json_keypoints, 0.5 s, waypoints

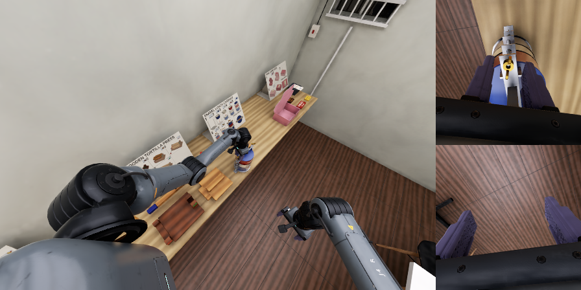R 515 -15 314, 0 0 -100, 0 100 0, 94. L 569 430 232, 0 -1 -100, 6 100 -1, 39. Base. Head 60 54. Camera 197 63 1048, 29 51 -81, 87 -50 0
{"right": {"points": [515.2, -15.1, 434.1, 515.1, -72.1, 314.1, 515.1, 41.9, 314.1]}, "left": {"points": [569.1, 430.5, 352.5, 570.6, 459.1, 232.3, 567.1, 400.4, 232.7]}, "base": [0.0, 0.0, 0.000], "head": [1.047, 0.943]}

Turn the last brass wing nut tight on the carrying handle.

{"right": {"points": [515.2, -15.3, 434.1, 515.1, -72.3, 314.1, 515.1, 41.7, 314.1]}, "left": {"points": [569.1, 429.7, 352.0, 542.4, 442.6, 232.0, 595.3, 416.9, 231.9]}, "base": [0.1, 0.3, 0.000], "head": [1.046, 0.943]}
